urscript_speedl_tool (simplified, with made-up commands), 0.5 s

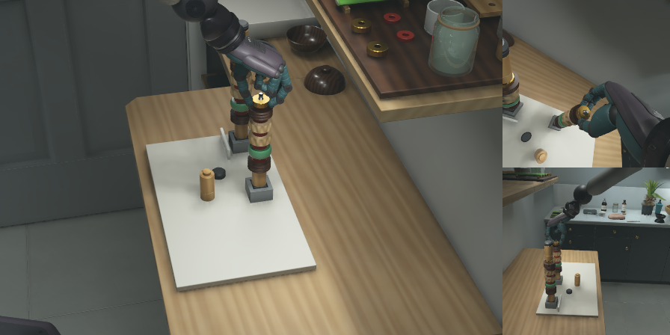R 22 824 1249, -1 100 0, 100 1 9, 23, tips 14 28 124, 24 66 125, 6 66 125, -10 42 57, -22 41 52. Base. Camera 1061, 0 62 79, 100 -1 0

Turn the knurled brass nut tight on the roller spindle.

speedl(in_tool([0.000, 0.002, -0.002, 0.00, 0.01, 1.65]), a=5)
rq_move(232)
set_thumb([0.000, 0.000, 0.000])
set_index([0.000, 0.000, 0.000])
set_middle([0.000, 0.000, 0.000])
set_ring([0.000, 0.000, 0.000])
set_little([0.000, 0.000, 0.000])
set_base([0.000, 0.000, 0.000])
